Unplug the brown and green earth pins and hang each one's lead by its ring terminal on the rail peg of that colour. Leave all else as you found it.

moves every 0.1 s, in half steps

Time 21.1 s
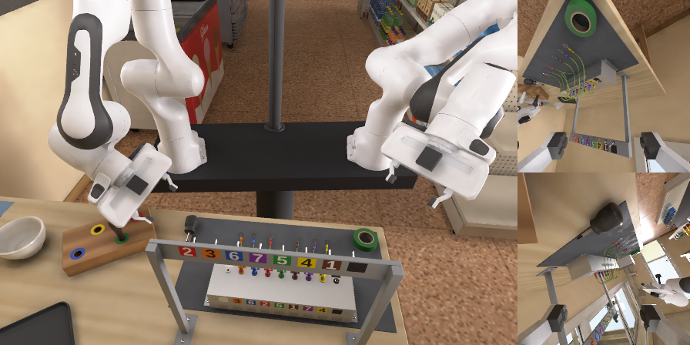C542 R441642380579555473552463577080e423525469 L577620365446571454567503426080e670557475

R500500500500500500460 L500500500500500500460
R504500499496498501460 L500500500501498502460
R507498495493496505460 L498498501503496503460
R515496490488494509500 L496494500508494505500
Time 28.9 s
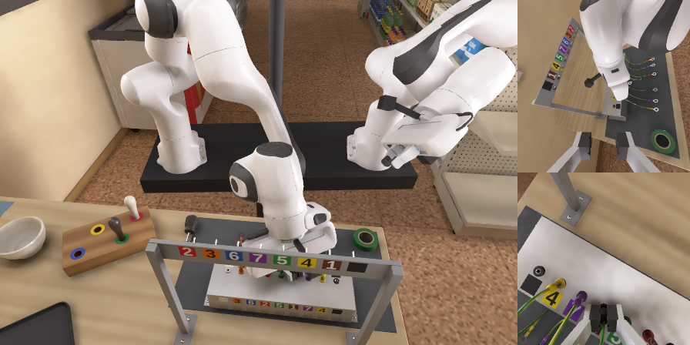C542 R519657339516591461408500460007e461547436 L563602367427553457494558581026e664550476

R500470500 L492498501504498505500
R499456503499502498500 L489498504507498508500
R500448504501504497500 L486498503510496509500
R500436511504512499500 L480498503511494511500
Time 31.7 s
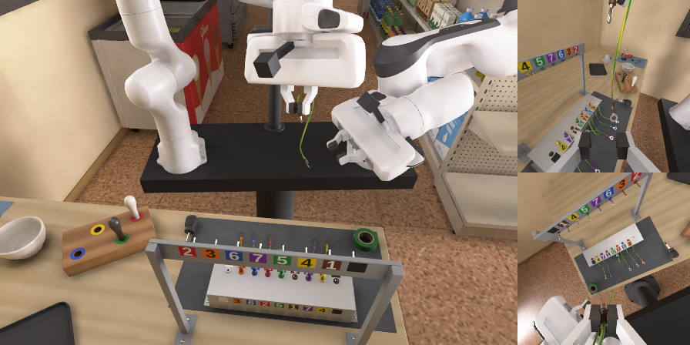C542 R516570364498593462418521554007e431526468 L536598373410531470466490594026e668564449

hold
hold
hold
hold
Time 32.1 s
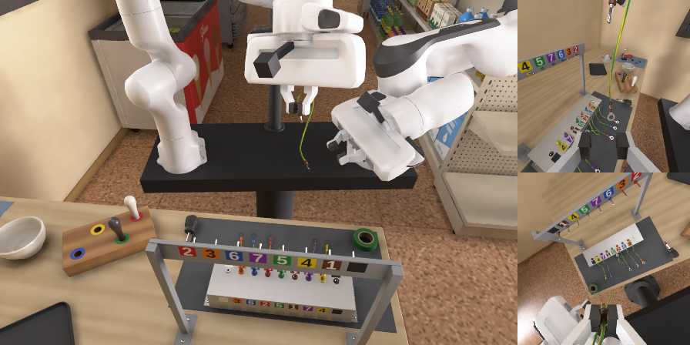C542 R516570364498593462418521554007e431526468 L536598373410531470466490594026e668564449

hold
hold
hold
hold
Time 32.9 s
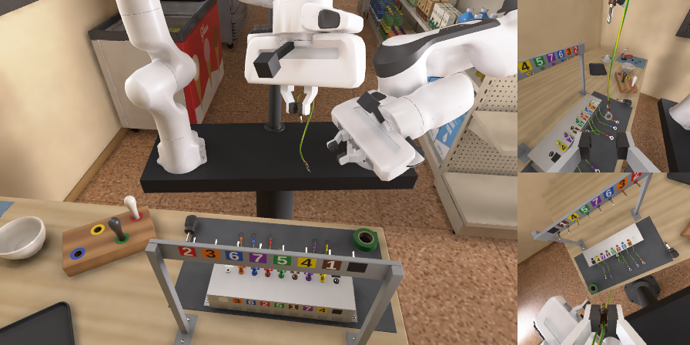C542 R516570364498593462418521554007e431526468 L536598373410531470466490594026e668564449

L492502501503500501500
L483504500504498500500
L469508497504498499500
L458510497504498499500
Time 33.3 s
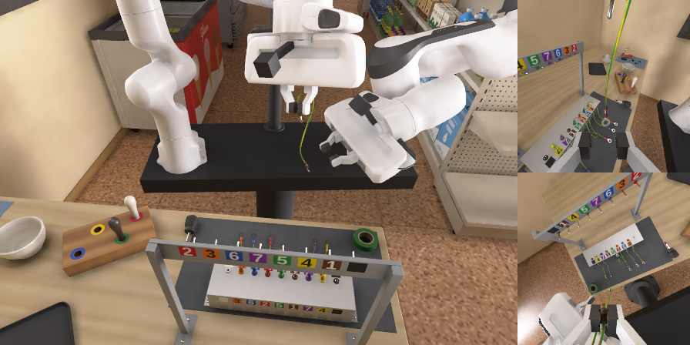C542 R516570364498593462418521554007e431526468 L531600373410532470465488593026e665563446

R499500498 L455512493504500500500
L459512492504500500500
L465512492
L470510494
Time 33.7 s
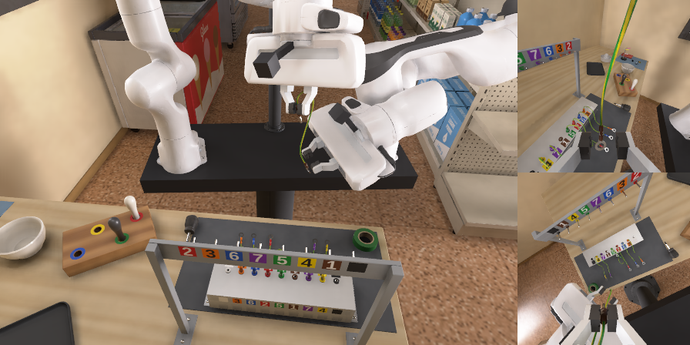C542 R516570364498593462418521554007e431526468 L523602371410532471465485593026e658563436

L481508494
L490504495
hold
L498500501
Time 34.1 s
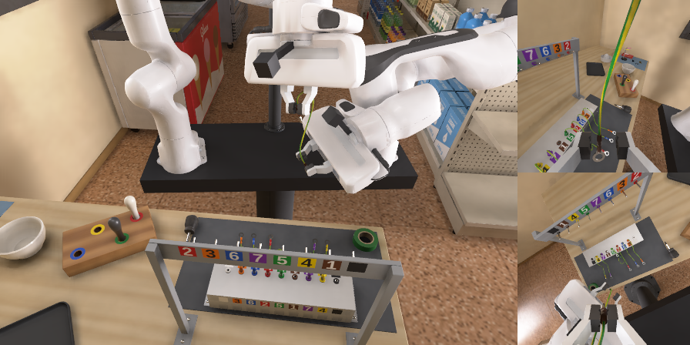C542 R516570364498593462418521554007e431526468 L521603370410532471465485593026e656564433

L500500500500498500474
hold
hold
hold
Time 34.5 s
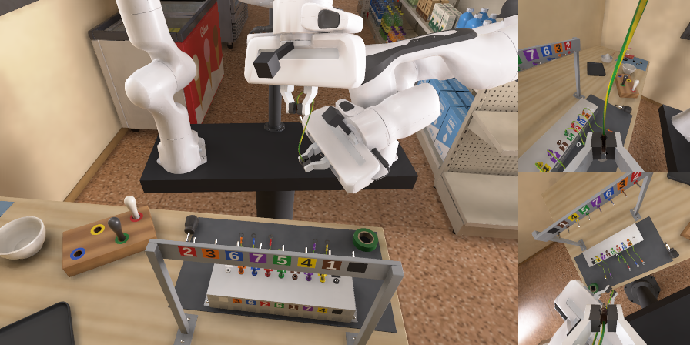C542 R516570364498593462418521554007e431526468 L521603370410532470464485592004e656563433

hold
hold
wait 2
R487506500 L498498501496500495500
R471516502500498500500 L498496501492500490500
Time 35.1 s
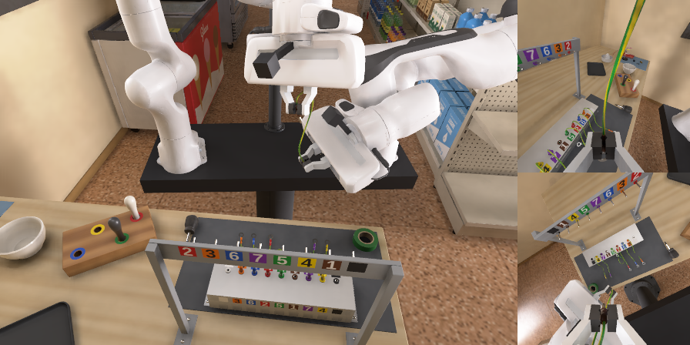C542 R515570364498593462418520554007e430526468 L521603370411533470464487592004e655562433

R446526503500494500500e454496513 L494492502485500484500
R427536504498490501500 L496490501479500478500
R414544504500490500500 L494486502475502473500
R412546505499492498500 L495484504477504472500
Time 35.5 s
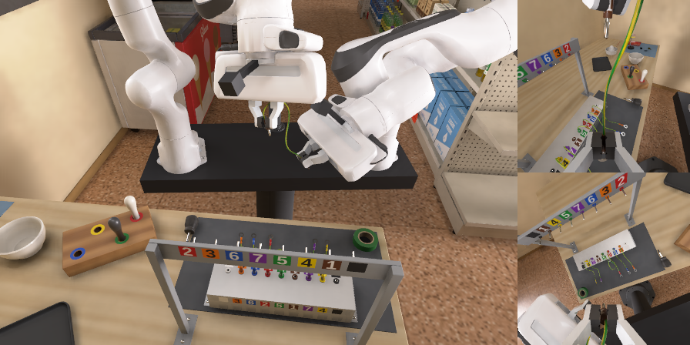C542 R500578365500592461415521548007e419525473 L520601371416542465464506593004e647549440

R421548506500492500500 L495486504479504472500
R428550508500490500500 L495486504479504472500
R444552510498490501500e457508516 L495486504479504472500
R455556511498490501500 L494486502481506471500
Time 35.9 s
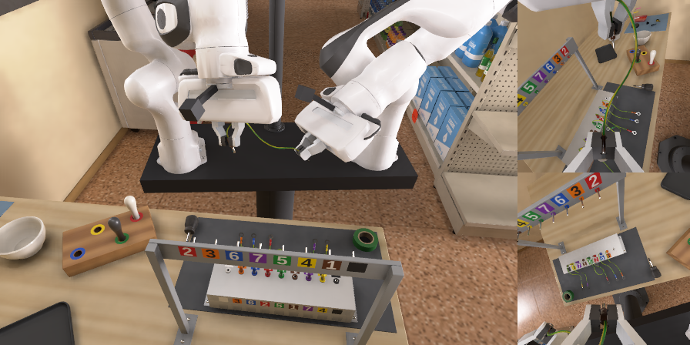C542 R485589366504592461412522542007e407527478 L519597371425553459471529591004e635535453

R469560514500490500500 L495486504482508468500
R480562516500490500500 L495484504484510468500
R496564518498490501500 L495486504486510469500
R505566519498490501519 L497486503486510469500
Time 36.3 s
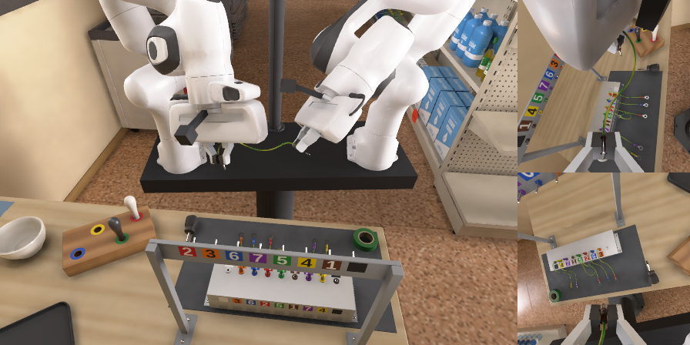C542 R480603370507592460409522534007e405527479 L518594372437564457487546588004e623528467

R510566520498490501500 L495486504487512471500
R511560519500490500500 L496486501486512473500
R510548515500492500500e508498486 L499488498482512475500
R504532511499494498500 L500488496479512478500
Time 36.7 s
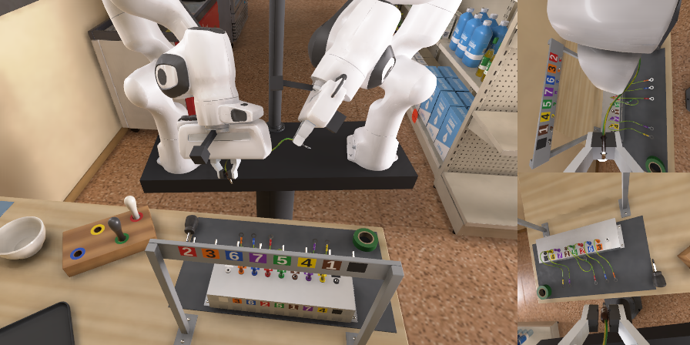C542 R482616374510591460406522527026e408527476 L517591372449572453508558581004e616526475

R498516505499496498500 L501490491476512481500
R497506503500496500500 L504492488472512483500
R494500502 L504492488470510483500
R490500502500498500500 L501494487471508481500
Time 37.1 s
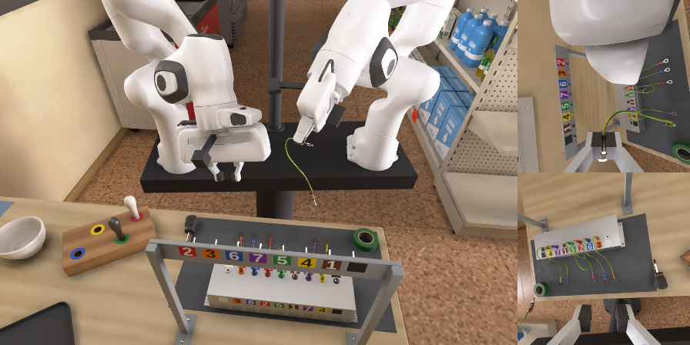C542 R482618375511591460406522525026e407527477 L517589370454568444522570568004e612525477

R488500502500496500500 L503492486471508481500
R488500502500494500500 L503492486473508478500
R488498502500494500500 L504494488474508478500
R486498503500494500500 L505492490476508477500
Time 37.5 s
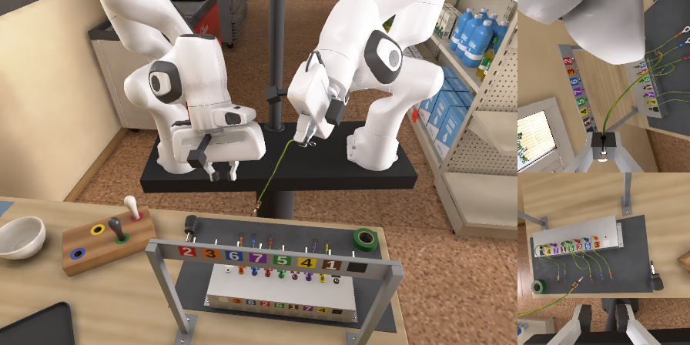C542 R479618375513591461405522521026e404527478 L518588367461562432538578550004e605525481

R484500502500494500500 L504494488478506474500
R484500504500494500500 L503494486478506474500
R484500504500494500500 L503496486479504472500e473502508
R484500504500494500500 L506496483479504472500
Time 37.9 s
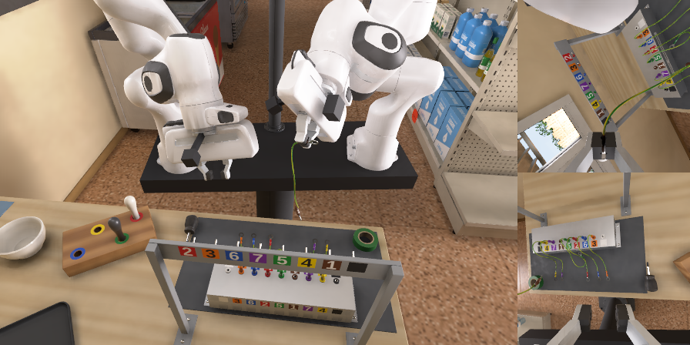C542 R476618376514591461404522516026e401528479 L519586364470557424556576535004e599525483

R484500504499494498500 L505496474479504472500
R484500502500494500500 L509496460479502472500
R484500502498492501500 L507498446478500474500
R484498502498492501500 L508498435476500475500
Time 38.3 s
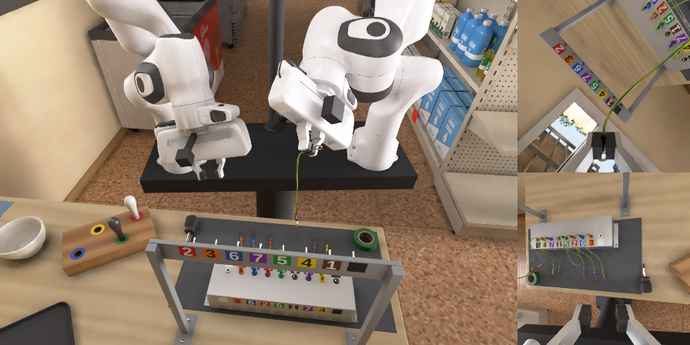C542 R472617377517591462403523511026e397530481 L521586356480549415572567521004e596525478

R484500504500494500500 L509500422476498475500
R484500504502494499500 L512502412474498476500
R482500504500494500500 L512506406474498478500
R484500504500494500500 L510512407475496479500
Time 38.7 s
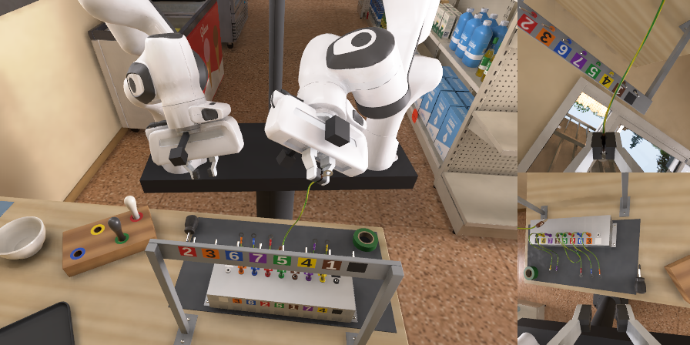C542 R468617378519591462403523506026e393531483 L523586337489534407583555510004e594527463

R490500502500496500500 L508534424481496484500
R494500500500496500500 L504558449488498490500
R496500501 L502576476492498495500
L498584490
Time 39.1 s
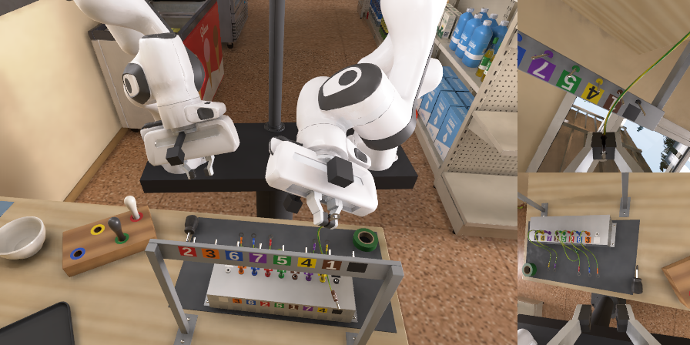C542 R467617378520591463403523503026e391532484 L524597324493525403587548507004e593532449

L497568499
L500542500
L501520502
hold
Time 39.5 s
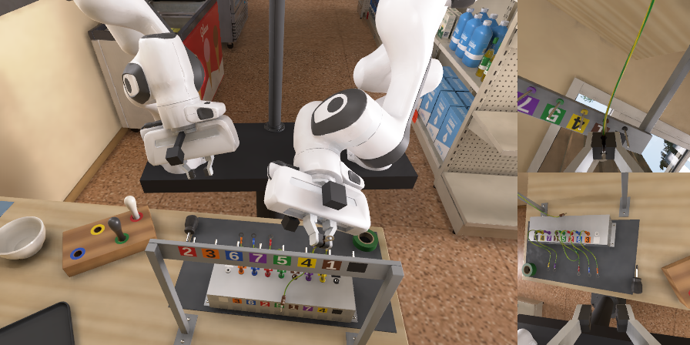C542 R467617378520591463403523503026e391532484 L524607324494525403588548506004e592534444

L500504500
hold
hold
hold
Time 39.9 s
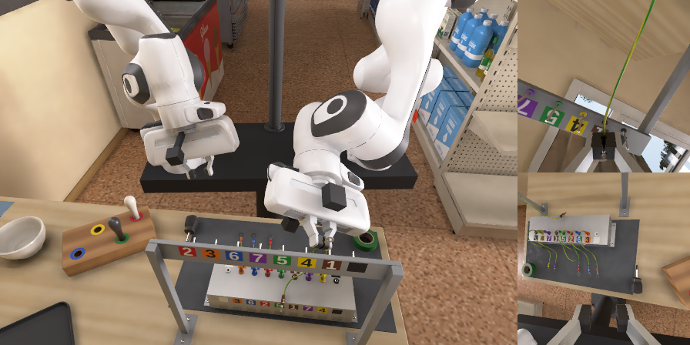C542 R467617378520591463403523503026e391532484 L524608324494525403588548507004e592534444

hold
hold
L500502496
L501504491
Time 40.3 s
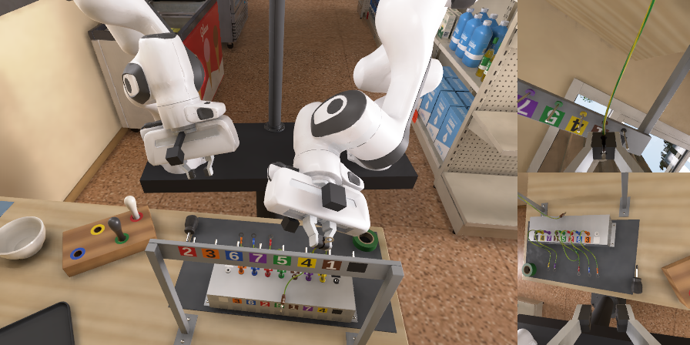C542 R467617378520591463403523503026e391532484 L524608324494525403588548507004e592534444

L501508485
L499508481
L496510478
L495510476
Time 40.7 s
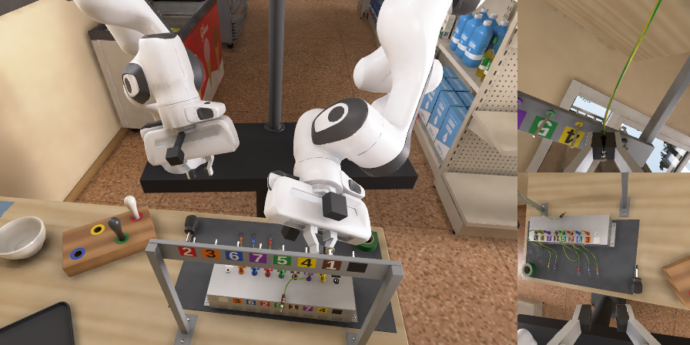C542 R467617378520591463403523503026e391532484 L524610320494525403588548507004e592536440

L497506480
L499504485
L500502494
hold
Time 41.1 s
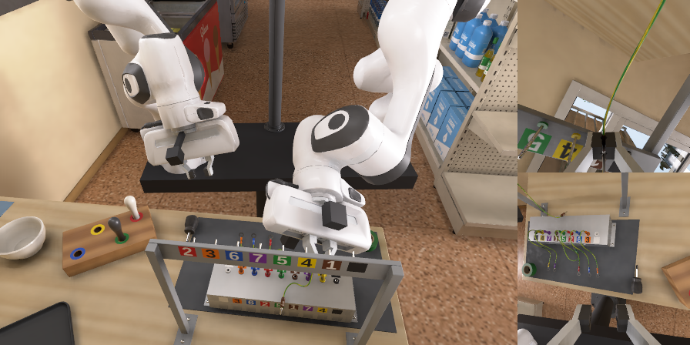C542 R467617378520591463403523503026e391532484 L523611316494525403588548507004e591538437

hold
hold
hold
L500500500
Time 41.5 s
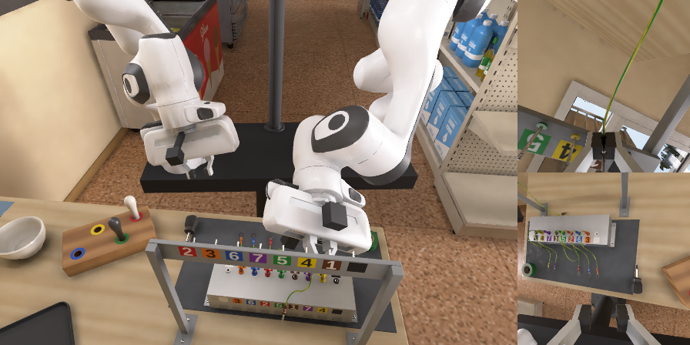C542 R467617378520591463403523503026e391532484 L523611316494525403588548507004e591538437

L500500500500500500510
hold
hold
hold
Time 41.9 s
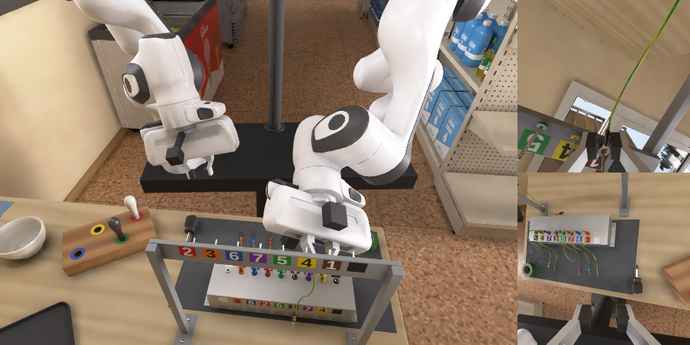C542 R467617378520591463403523503026e391532484 L523611316494525403588548507014e591538437

hold
hold
hold
hold
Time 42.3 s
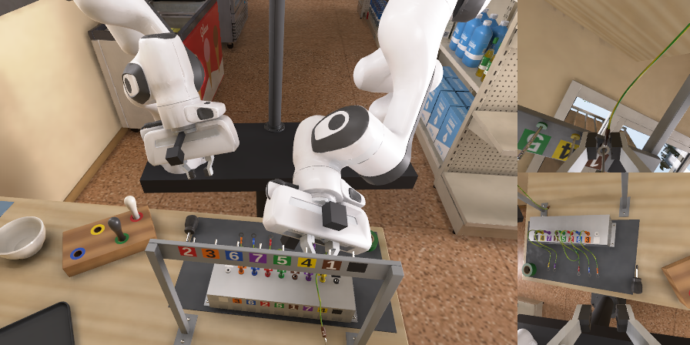C542 R467617378520591463403523503026e391532484 L523611316494525403588548507014e591538437

hold
hold
hold
hold
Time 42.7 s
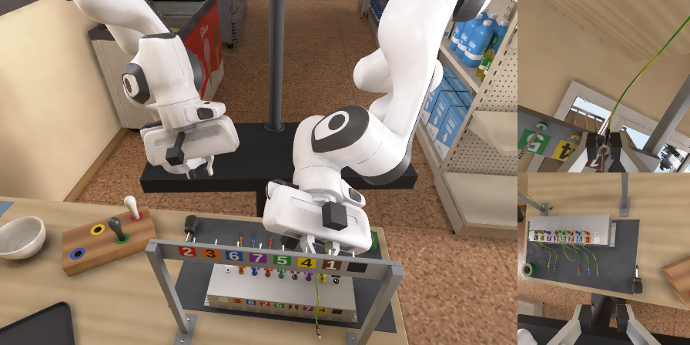C542 R467617378520591463403523503026e391532484 L523611316494525403588548507014e591538437

hold
hold
hold
hold
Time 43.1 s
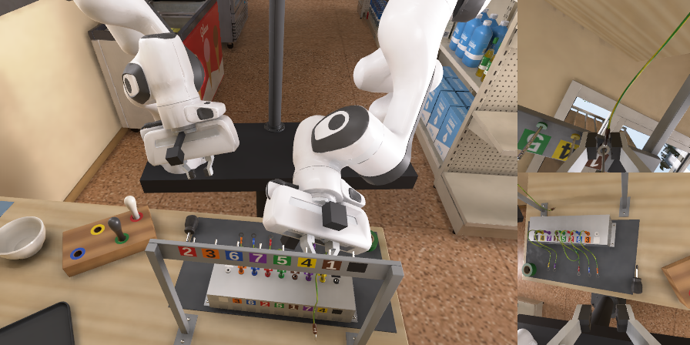C542 R467617378520591463403523503026e391532484 L523611316494525403588548507014e591538437

hold
hold
hold
hold
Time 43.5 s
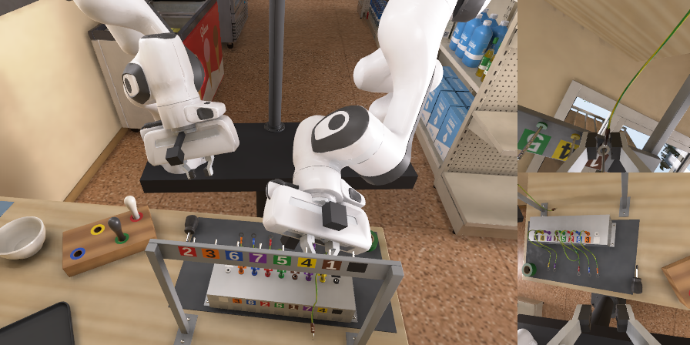C542 R467617378520591463403523503026e391532484 L523611316494525403588548507014e591538437

hold
hold
hold
hold
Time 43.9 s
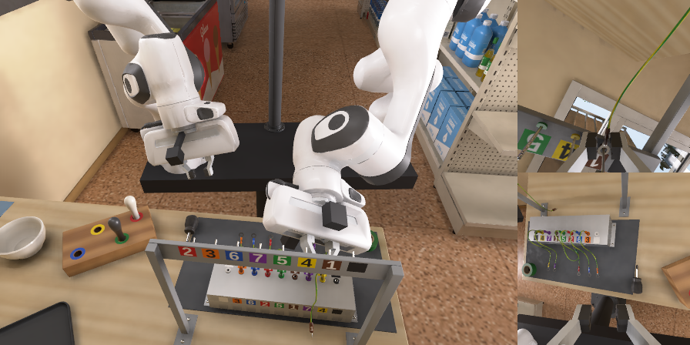C542 R467617378520591463403523503026e391532484 L523611316494525403588548507014e591538437

hold
hold
hold
hold
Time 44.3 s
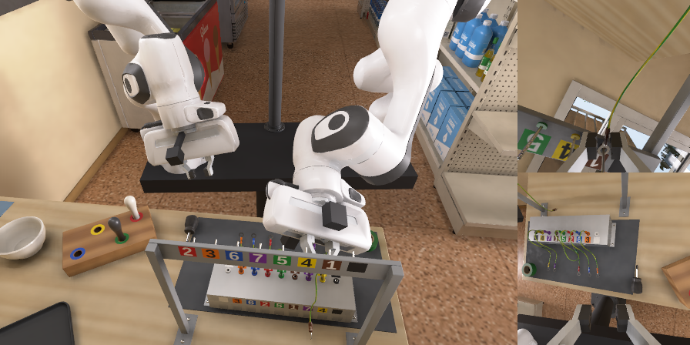C542 R467617378520591463403523503026e391532484 L523611316494525403588548507014e591538437

R500500500500500500491 L501498508
L501496519
L503494537
R501500497 L504494550500500500512
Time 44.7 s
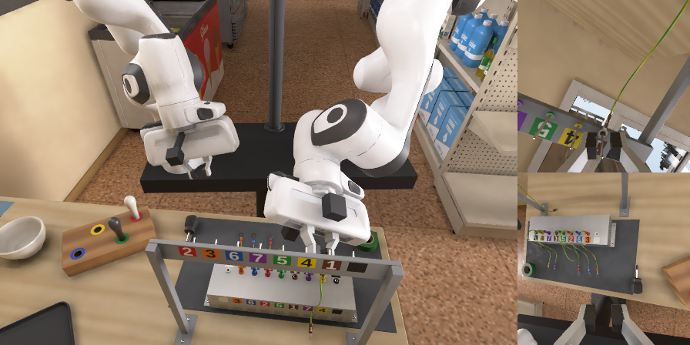C542 R467617378520591463403523503017e391532484 L524610322494525403588548507014e591536440

R506500493500498500500 L507492557498498505500
R512504487499496503500 L507496559496496512500
R520508480498494505500 L511502558494492519500
R529510474498490505500e530488461 L513506557492490524500
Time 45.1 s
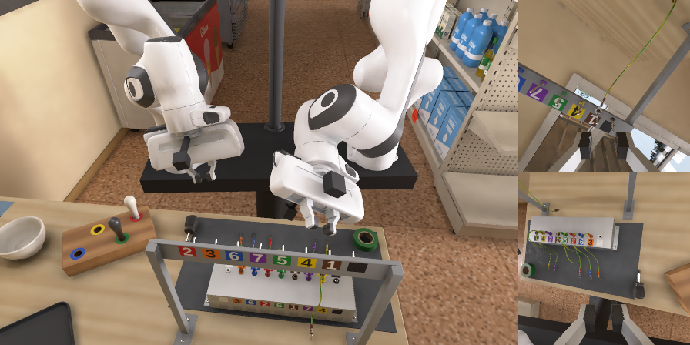C542 R470618375519591463402520499017e395531480 L526610335495520402581558508026e592531451

R533510468496488506500e534488455 L514508555489488528500
R533510464496488506500 L515508556488488530500
R536512465496488506500 L517508556487488533500
R534512466496488506500 L517510556487490533500
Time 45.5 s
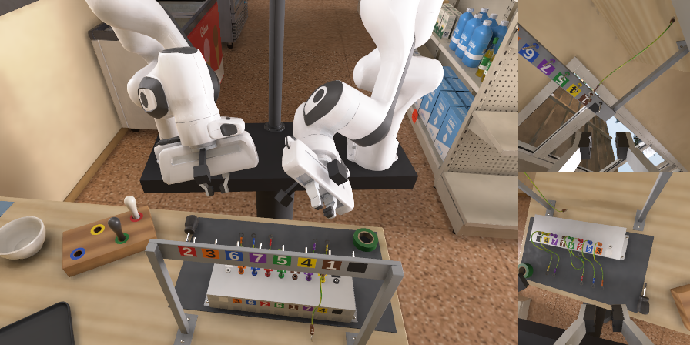C542 R478621367519591463402516489017e404528471 L529611347499510401564576507026e591529459

R534512466496488506500 L515510556484490532500
R535514468496488506500 L515510556484490532500
R537516469496488506500 L514512555484490532500
R536518471497490503500 L512512555483490530500
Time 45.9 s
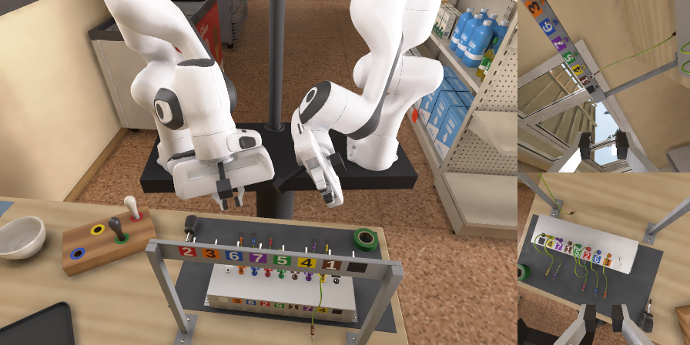C542 R486624360518591462403511479017e417527463 L533614360504498400543590500026e590527465

R536522471497490503500 L512514555483490530500
R537522473498490505500 L510516556483490530500
R540522474498492505500 L510516556481488529500
R538524475495492504500 L508516557478488527500
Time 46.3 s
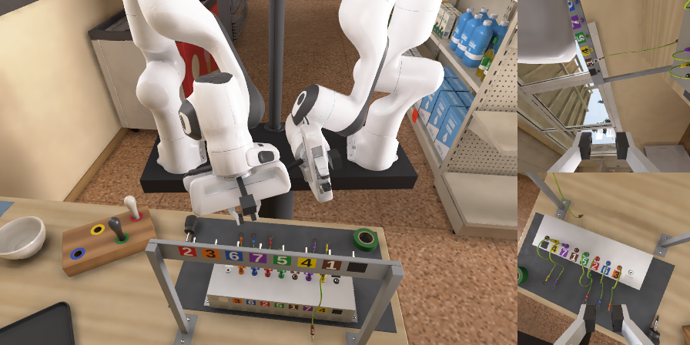C542 R494629354518591462404507472017e435528460 L535617372513487402522597490026e588528466

R538528477495492504500 L508518555478490527500
R537530480498492505500 L508518555478490526500
R537532480498494505500 L508518555478490526500
R538532481497494503500 L506520555477490524500
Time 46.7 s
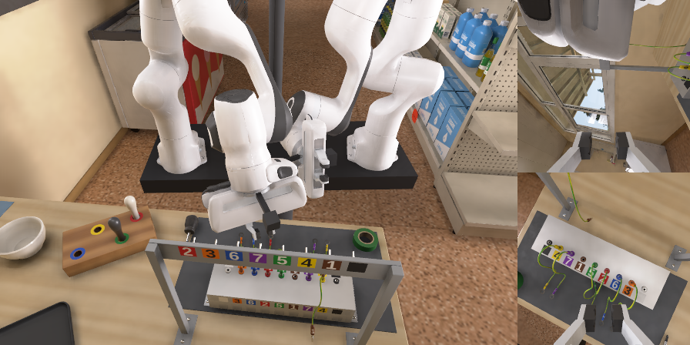C542 R502635350517591462406504466017e452532459 L537620384522474406503597474026e582531459

R539530483497492503500 L505520554477492524500
R536528482498494505500 L504520552476492522500
R531524486497494503500 L504514545478494517500e459538449
R524520489 L503512535483494513500
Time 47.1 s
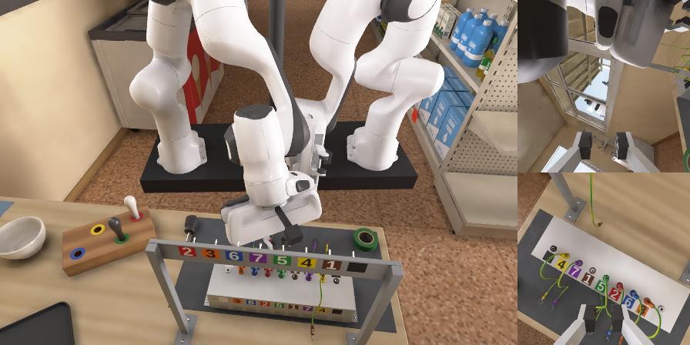C542 R510641346517591461408501461017e461537455 L538624394531464412490591459026e574538449

R514512493498498501500 L502510523488496509500
R509506495500498500500 L501508515493498505500
R506502498500498500500 L502504506496498501500
hold
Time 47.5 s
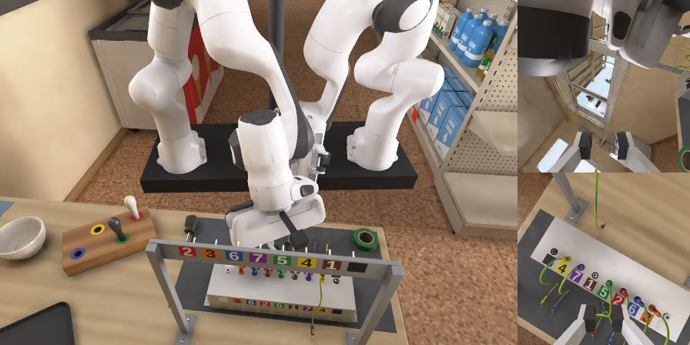C542 R512643345517591461408500461017e463539453 L539625397533461414487588455026e570541445

hold
R500500500
hold
hold
R499506498
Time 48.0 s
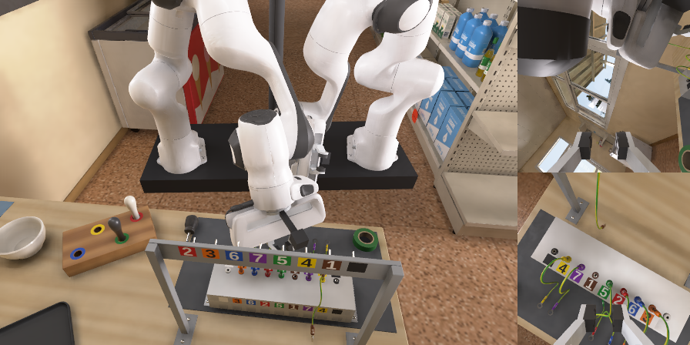C542 R512643345517591461408500460017e463539453 L539625397533461414487588455026e570541445

R500514494
R497528486 L500500500
R496538482
R496542482
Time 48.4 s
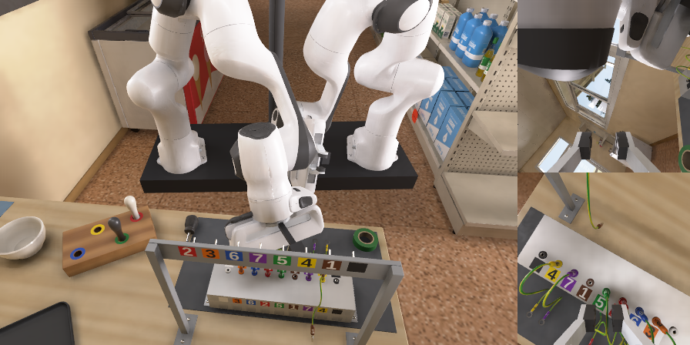C542 R511649342517591461408500461017e466542449 L539625397533461414487588455026e570541445

R497540486e520524480
R499534492e518520485
R500528496e510514486
R499518496
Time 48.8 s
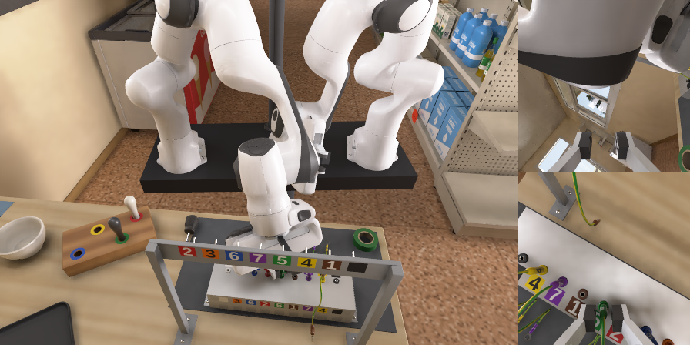C542 R511656340517591461408500461017e469547445 L539625397533461414487588455026e570541445

R499512498
hold
hold
R500500500500500500483
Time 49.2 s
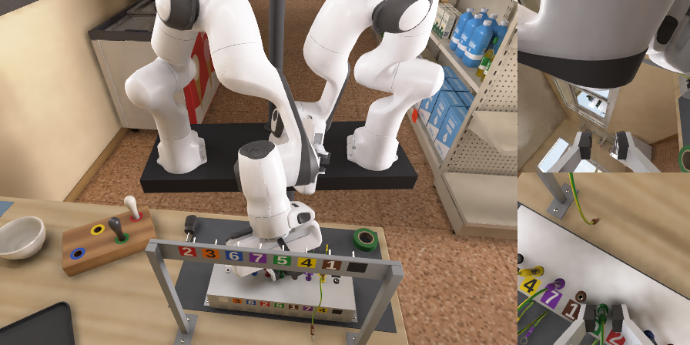C542 R511657340517591461408500461017e469547444 L539625397533461414487588455026e570541445

hold
hold
hold
hold
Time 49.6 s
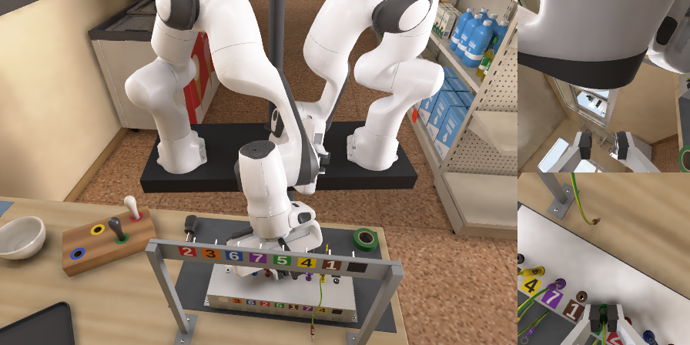C542 R511657340517591461408500460007e470547444 L539625397533461414487588455026e570541445

hold
hold
hold
R498496501 L498500501
R498492501 L496500500498500501500
